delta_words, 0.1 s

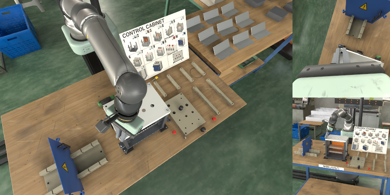R -79 510 120, -22 93 -31, -81 0 58, 9. Base. Camera 750, 2 88 47, 100 -2 0

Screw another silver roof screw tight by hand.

R right 1 down 1 away 1 open 14
